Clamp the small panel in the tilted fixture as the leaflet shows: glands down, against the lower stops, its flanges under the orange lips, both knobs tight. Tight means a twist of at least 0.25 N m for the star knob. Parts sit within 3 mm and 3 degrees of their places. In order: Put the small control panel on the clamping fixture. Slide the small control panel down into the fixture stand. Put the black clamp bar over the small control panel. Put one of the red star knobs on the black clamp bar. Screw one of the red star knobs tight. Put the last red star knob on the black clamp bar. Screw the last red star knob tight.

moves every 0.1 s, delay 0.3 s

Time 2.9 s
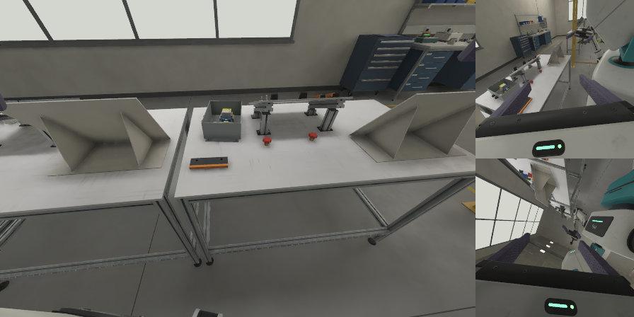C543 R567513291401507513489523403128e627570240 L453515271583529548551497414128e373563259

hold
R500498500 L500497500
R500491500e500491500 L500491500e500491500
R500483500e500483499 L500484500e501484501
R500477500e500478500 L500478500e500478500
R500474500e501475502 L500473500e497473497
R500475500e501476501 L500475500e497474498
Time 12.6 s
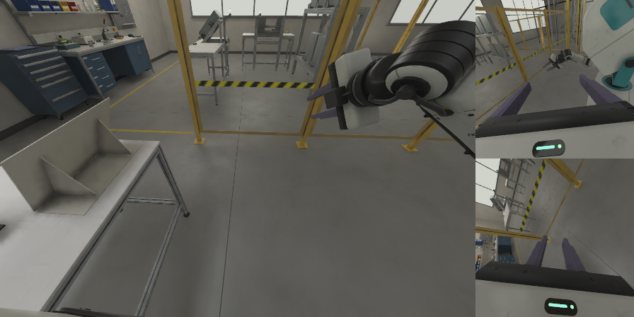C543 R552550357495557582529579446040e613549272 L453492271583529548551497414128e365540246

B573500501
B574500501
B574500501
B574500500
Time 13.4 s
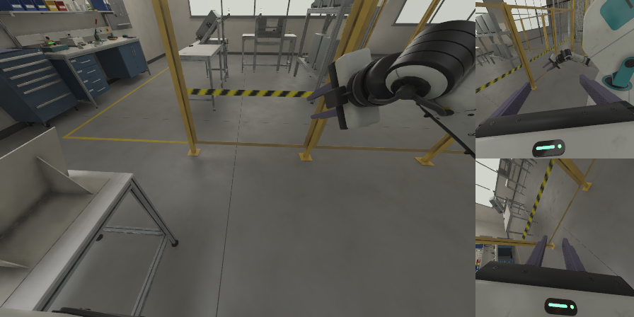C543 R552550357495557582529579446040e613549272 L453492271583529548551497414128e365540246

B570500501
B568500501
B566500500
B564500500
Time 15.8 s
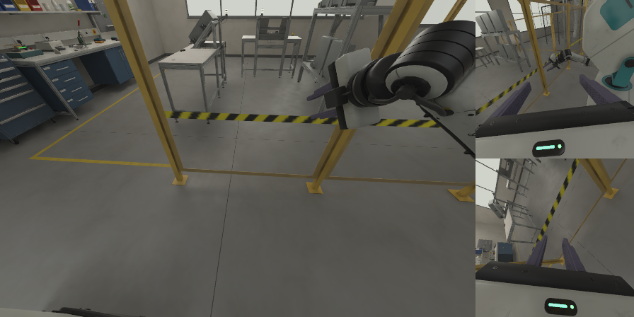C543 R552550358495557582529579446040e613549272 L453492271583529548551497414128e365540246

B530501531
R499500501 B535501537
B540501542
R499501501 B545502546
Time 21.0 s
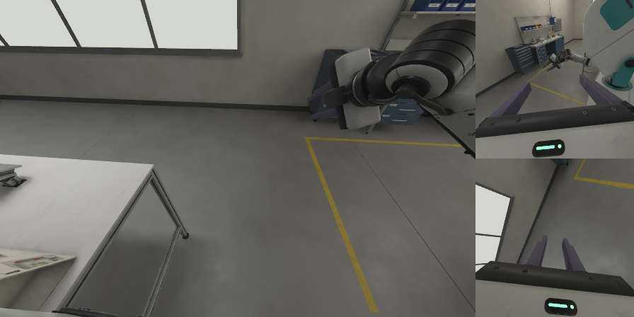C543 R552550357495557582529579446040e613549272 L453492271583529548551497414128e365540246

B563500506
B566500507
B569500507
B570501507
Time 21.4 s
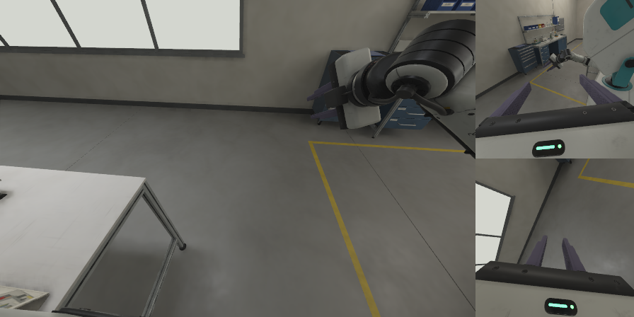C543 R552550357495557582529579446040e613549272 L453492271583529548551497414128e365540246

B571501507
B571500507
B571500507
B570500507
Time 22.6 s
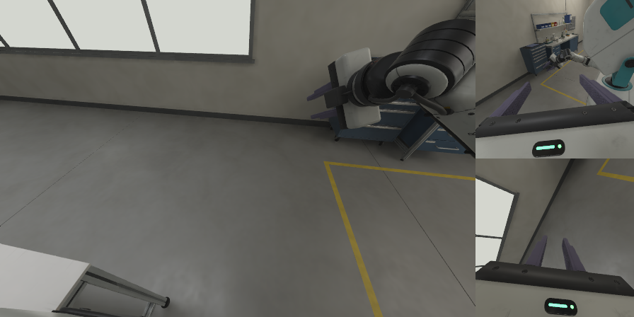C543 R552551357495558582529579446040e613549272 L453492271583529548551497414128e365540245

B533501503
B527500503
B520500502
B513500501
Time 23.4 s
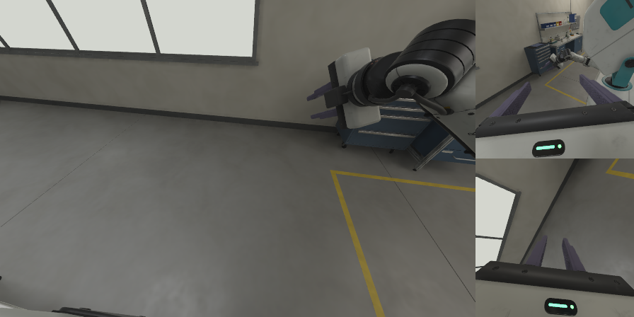C543 R552551357495558582529579446040e613549272 L453492271583529548551497414128e365540245

B514500512
B519500517
B523500521
R499500501 B527500525
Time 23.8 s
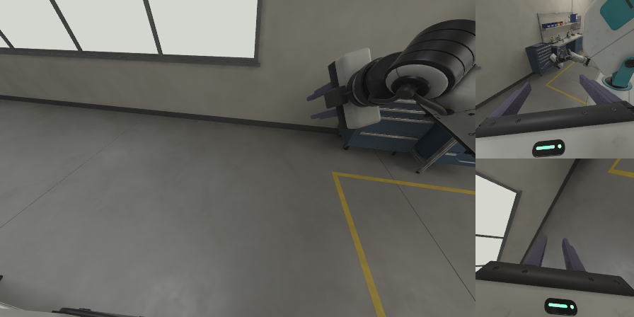C543 R552550357495557582529579446040e613549272 L453492271583529548551497414128e365540246

B531501528
B534501532
B538501535
B542502539
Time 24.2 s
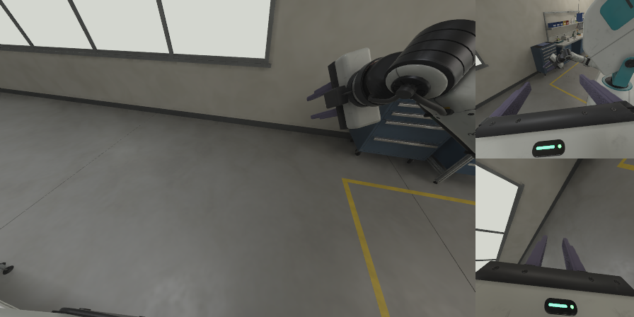C543 R552550358495557582529579446040e613549272 L453492271583529548551497414128e365540246

R500501501 B546502542
B549502545
B552502548
B555503551
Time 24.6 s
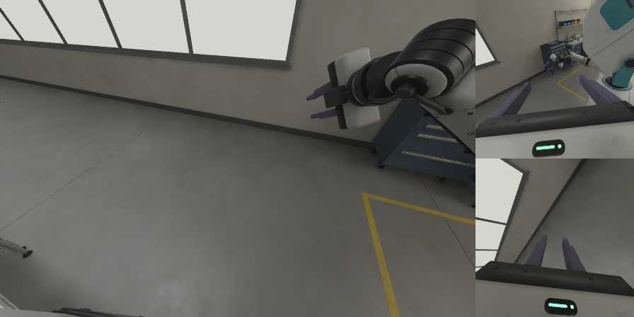C543 R552550358495557582529579446040e613549273 L453492271583529548551497414128e365540246

R499500500 L499500500 B558503554
B561503557
B563503559
B566504560
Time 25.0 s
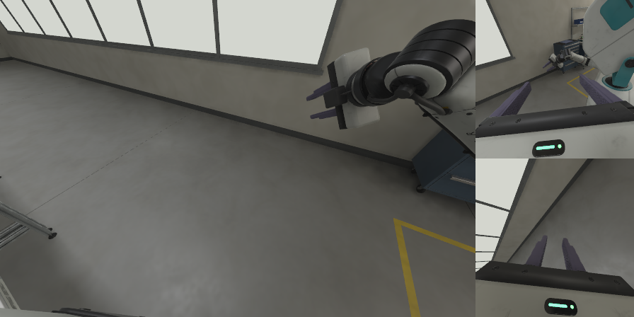C543 R552550358495557582529579446040e613549273 L453492271583529548551497414128e365540246

B568504562
R499500501 B569504564
B570504565
B572504566
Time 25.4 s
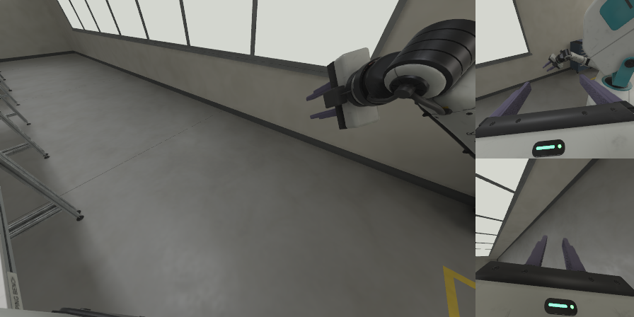C543 R552550358495558582529579446040e612549273 L453492270583529548551497414128e364540246

B573505568
B574505569
B574505569
B574505569
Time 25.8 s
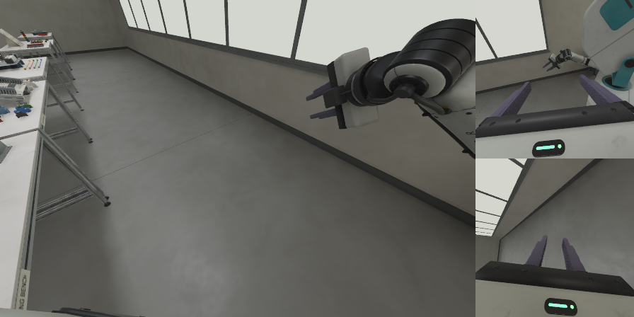C543 R552550358495557582529579446040e612549273 L453492270583529548551497414128e365540246

B574505568
B574504568
B573504568
B573504568
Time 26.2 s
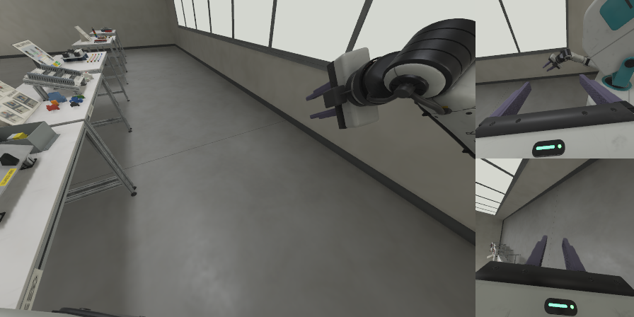C543 R552550358495558582529579446040e612549273 L453492270583529548551497414128e364540246

B572505566
B570505565
B568504564
B567503562
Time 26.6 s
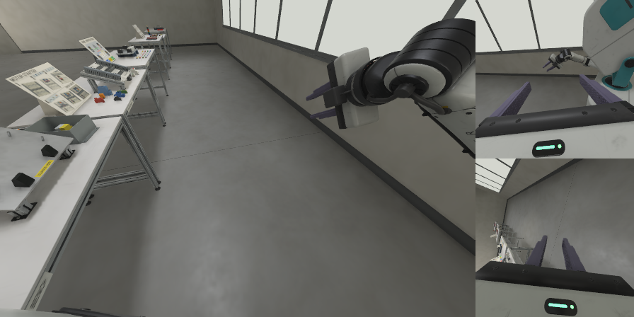C543 R552550358495558582529579446040e612549273 L453492270583529548551497414128e364540246

B565503560
B563503558
B560503556
B557503553
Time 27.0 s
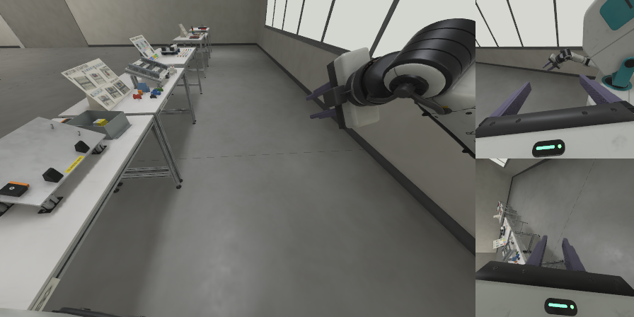C543 R552550358495558582529579446040e613549273 L453492270583529548551497414128e365540246

B555503550
B552502548
R500500500 B548502545
B544502541
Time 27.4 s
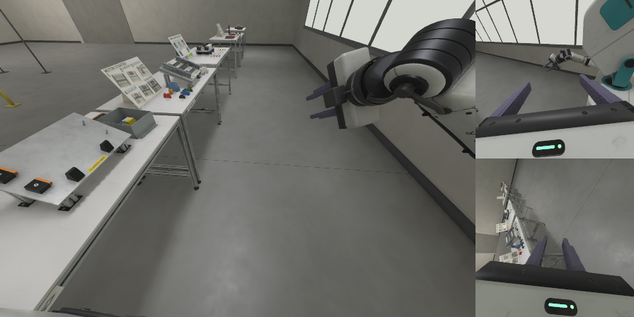C543 R552550358495558582529579446040e612549272 L453492270583529548551497414128e365540245

B541502538
B538501535
B534500531
R501500499 B529500527
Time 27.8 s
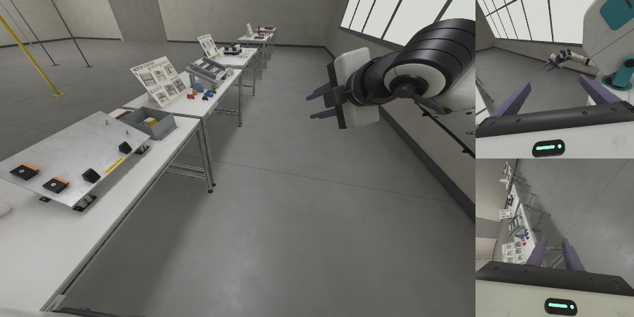C543 R552550358495558582529579446040e612549272 L453492270583529548551497414128e365540245

B525501523
L500500499 B521501520
B517500516
R501499499 B513500512
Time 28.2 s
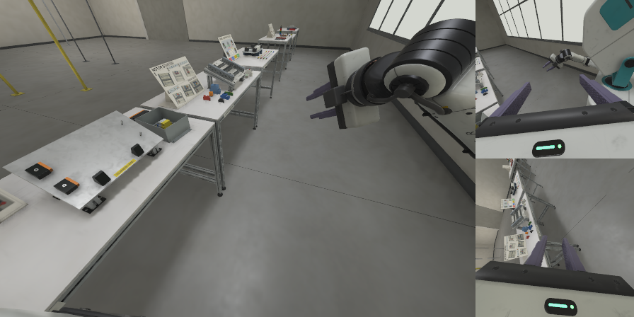C543 R552551358495558582529579446040e613549272 L453492270583529548551497414128e365540245

B509500508
hold
hold
hold
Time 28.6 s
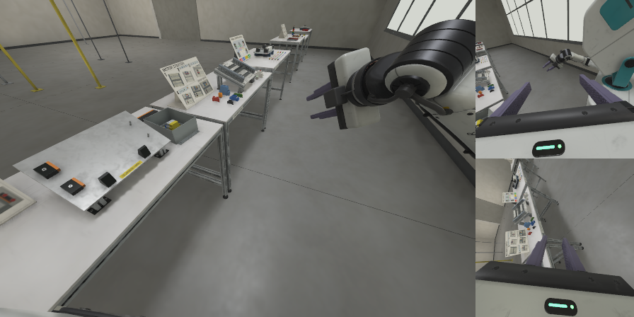C543 R552551357495558582529579446040e613549272 L453492271583529548551497414128e365540245

R500500500
hold
L500500501
hold
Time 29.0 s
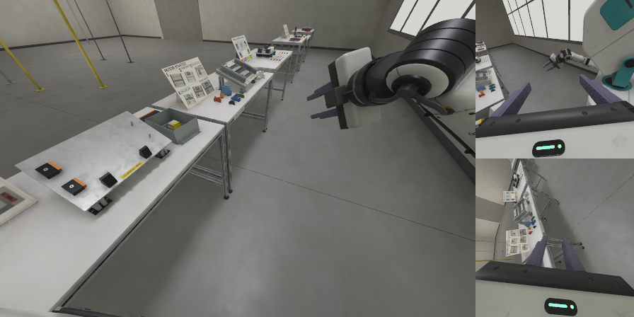C543 R552550357495557582529579446040e613549272 L453492270583529548551497414128e365540246

hold
hold
B504500500
B510500500
B517500499
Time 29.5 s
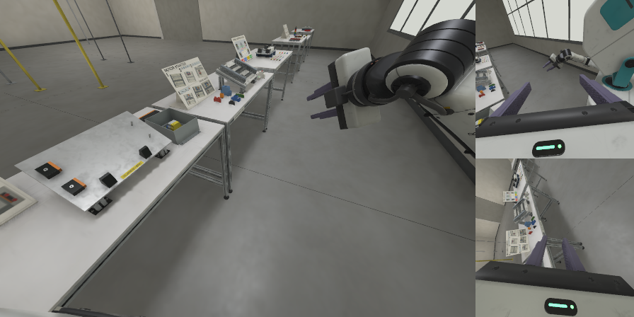C543 R552550357495557582529579446040e613549272 L453492271583529548551497414128e365540246

B523500499
B529500499
B535500499
B540500498
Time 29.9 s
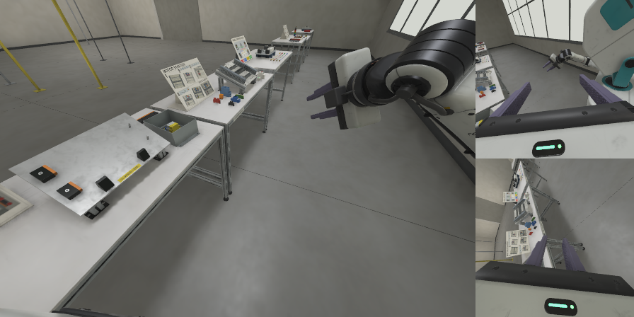C543 R552550357495557582529579446040e613549271 L453492271583529548551497414128e365540244

B545500498
B550500498
B555500498
B558500498
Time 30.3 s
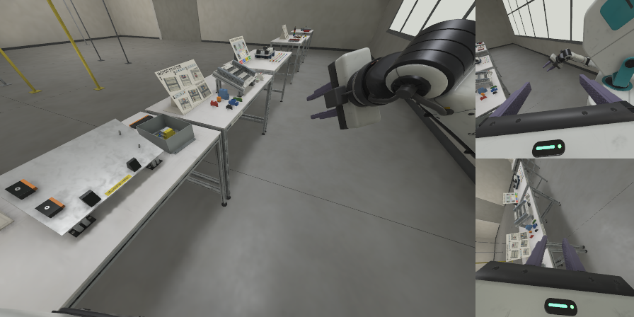C543 R552550357495557582529579446040e613549270 L453492271583529548551497414128e364540243

B562500498
B565500498
B567500498
B569500498
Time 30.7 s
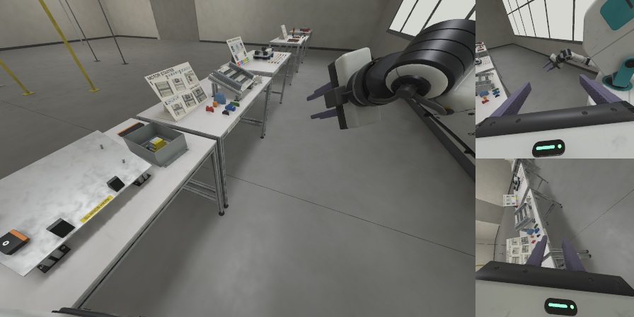C543 R552550357495557582529579446040e612549269 L453492271583529548551497414128e364540242

B571499497
B572499497
B572500497
B572500498
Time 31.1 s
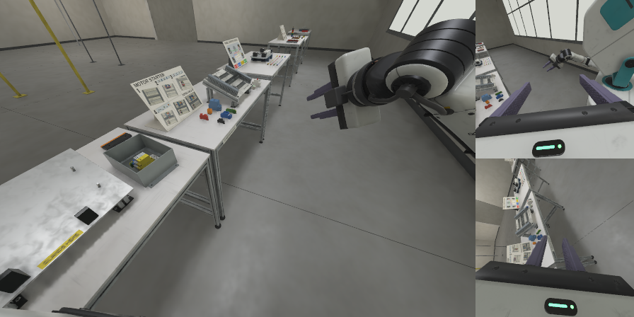C543 R552550357495557582529579446040e612549269 L453492271583529548551497414128e364540242

B571500498
B570500497
B568500497
B566500498
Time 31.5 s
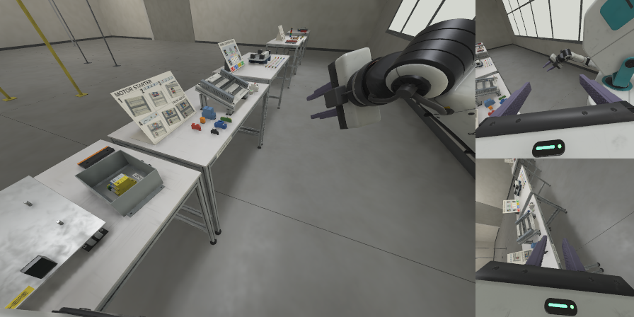C543 R552550357495558582529579446040e612549268 L453492271583529548551497414128e364540242

B563500498
B559500498
B555500498
B551500498
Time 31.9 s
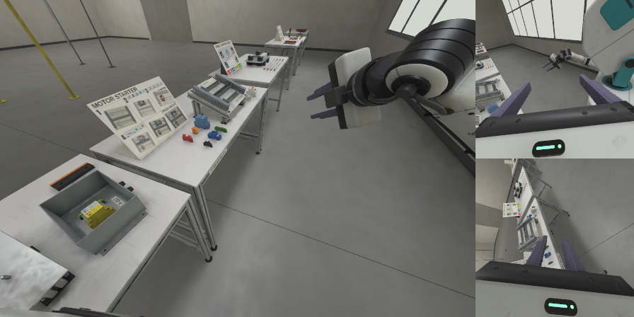C543 R552550357495558582529579446040e612549269 L453492271583529548551497414128e364540242

B547500498
B541500498
B536500499
B530500499
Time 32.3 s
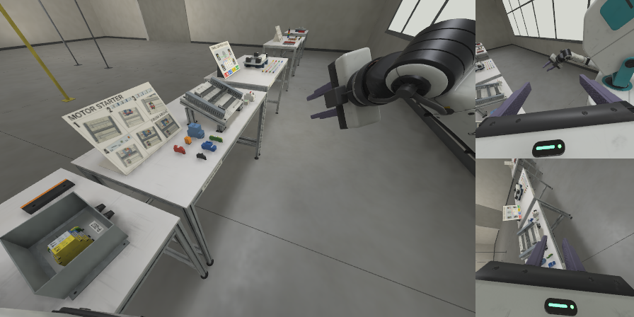C543 R552550357495558582529579446040e613549270 L453492271583529548551497414128e364540243

B524500499
B518500499
B512500500
B506500500
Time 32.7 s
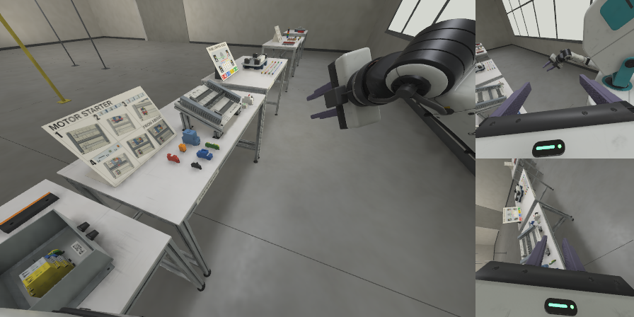C543 R552551357495558582529579446040e613549271 L453492271583529548551497414128e365540244

B502500502
B500500505
B500500511
B500500516
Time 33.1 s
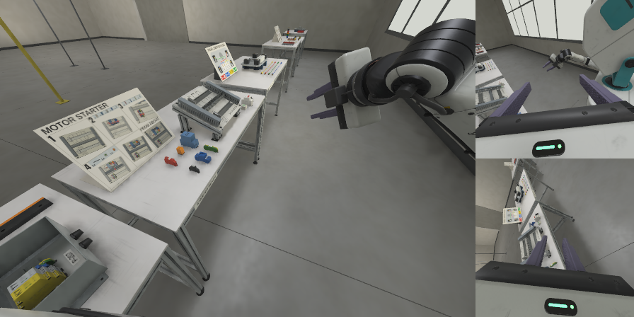C543 R552550357495558582529579446040e613549272 L453492271583529548551497414128e365540245

B501500521
R499500500 B501500526
B501500531
B501500536
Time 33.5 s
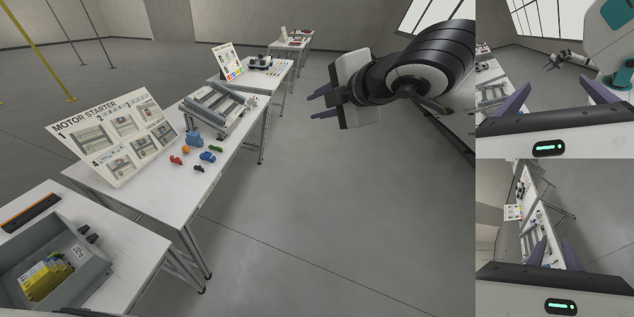C543 R552550357495557582529579446040e613549271 L453492271583529548551497414128e365540247

B501500540
B501500545
B501500549
R499500500 L499500499 B501500554
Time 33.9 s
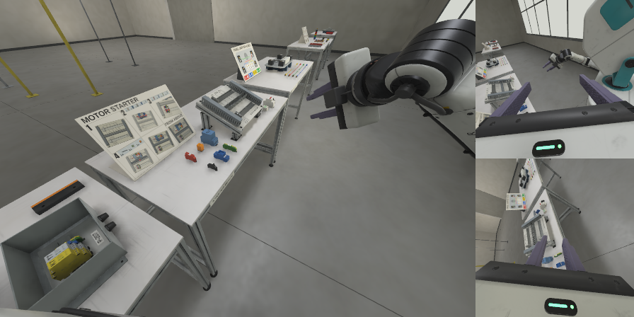C543 R552550358495557582529579446040e614549270 L453492271583529548551497414128e365540248

B501500557
B501500561
B502500564
B502500568
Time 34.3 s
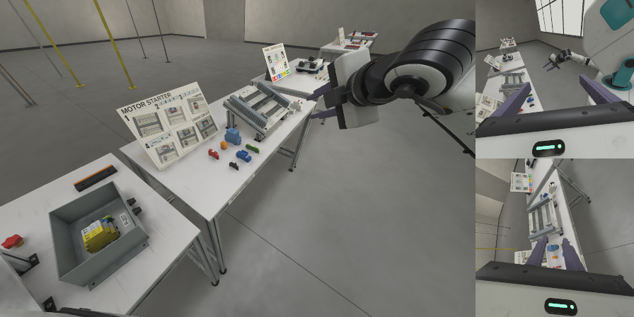C543 R552550358495558582529579446040e614549270 L453492270583529548551497414128e365540249

B502500571
B501500574
R499499500 B501500576
B502500578
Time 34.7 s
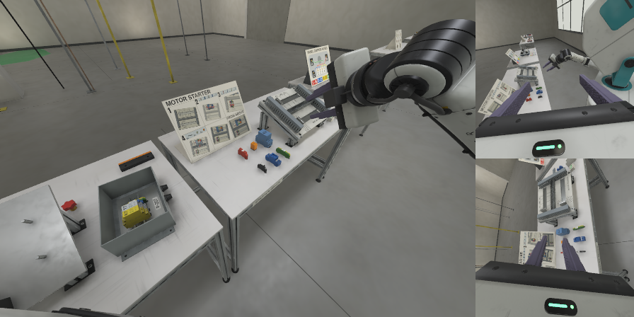C543 R552551358495558582529579446040e614549269 L453492270583529548551497414128e366540249

B502500580
B502500582
B502500583
B502500584
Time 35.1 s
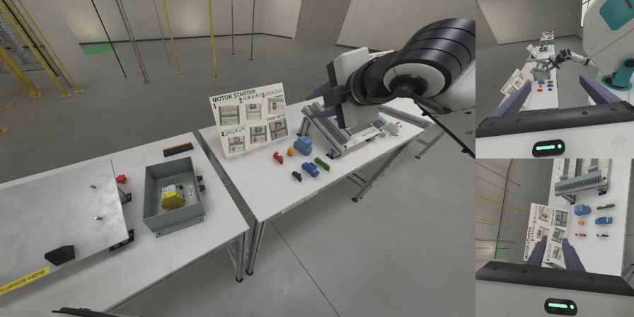C543 R552550358495558582529579446040e614549269 L453492270583529548551497414128e366540250

B502500585
B502500586
B502500586
B502501585
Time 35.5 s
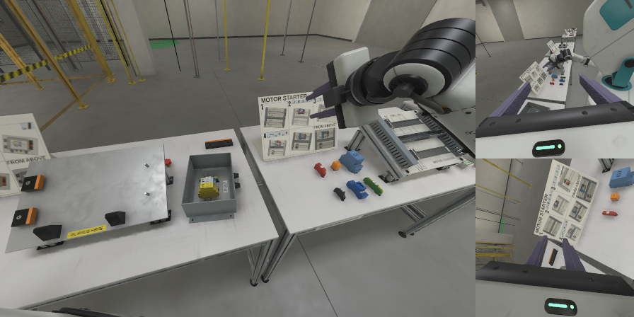C543 R552550358495558582529579446040e614549269 L453492270583529548551497414128e366540250

R500500500 B502501584
B502500584
B502500583
B502500581
